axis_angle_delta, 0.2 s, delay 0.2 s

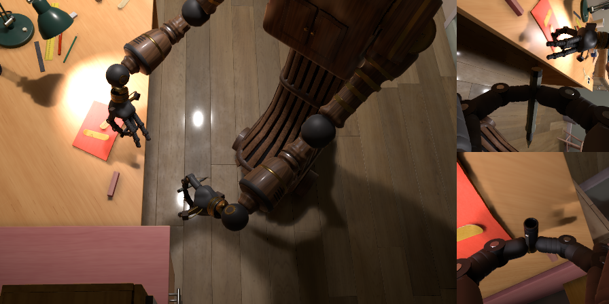R 583 -396 61, 37 29 -88, -20 95 23, 6, tips 0 -14 129, 23 87 141, 0 10 131, -23 76 146. L 652 -66 203, -7 -84 -54, -43 -47 77, 3, tips 0 12 128, 23 -87 141, 0 -8 130, -23 -87 141. Camera 1035 273 1579, -37 -20 -91, -59 80 7

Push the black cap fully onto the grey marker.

right position: -0.5 7.2 1.5; rotation: 0.51 0.42 -0.75 31.8; gripper: 0.0; thumb: 0.0 1.4 -0.9; index: 0.0 -0.5 0.2; middle: 0.0 -2.2 -1.6; ring: 0.0 0.1 -0.1
left position: 0.1 0.0 0.0; rotation: 0.26 0.47 -0.85 0.1; gripper: 0.0; thumb: 0.0 -1.3 -0.8; index: 0.0 0.0 0.0; middle: 0.0 2.4 -2.0; ring: 0.0 0.0 0.0
